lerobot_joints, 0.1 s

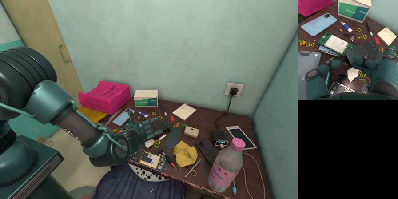R joints 78 47 107 -54 17 1, 387 -463 79, 75 19 -63, 43 -87 25, 29, tips 0 -28 128, 35 98 133, 12 19 131, -12 19 131, -35 101 131. Camera -33 -712 621, 74 34 -58, 38 -92 -5
{"j1.pos": 77.7, "j2.pos": 46.9, "j3.pos": 107.2, "j4.pos": -54.3, "j5.pos": 17.3, "j6.pos": 0.8, "grip.pos": 23, "thumb_x.pos": 0.0, "thumb_y.pos": -28.3, "thumb_z.pos": 127.9, "index_x.pos": 34.5, "index_y.pos": 98.4, "index_z.pos": 132.9, "middle_x.pos": 11.5, "middle_y.pos": 18.8, "middle_z.pos": 130.7, "ring_x.pos": -11.5, "ring_y.pos": 18.8, "ring_z.pos": 130.7, "little_x.pos": -34.5, "little_y.pos": 100.8, "little_z.pos": 130.8}

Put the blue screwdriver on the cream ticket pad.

{"j1.pos": 80.5, "j2.pos": 47.3, "j3.pos": 109.4, "j4.pos": -54.9, "j5.pos": 21.4, "j6.pos": -5.0, "grip.pos": 17, "thumb_x.pos": 0.0, "thumb_y.pos": -21.9, "thumb_z.pos": 128.4, "index_x.pos": 34.5, "index_y.pos": 102.5, "index_z.pos": 128.8, "middle_x.pos": 11.5, "middle_y.pos": 18.0, "middle_z.pos": 130.7, "ring_x.pos": -11.5, "ring_y.pos": 18.0, "ring_z.pos": 130.7, "little_x.pos": -34.5, "little_y.pos": 102.7, "little_z.pos": 129.2}
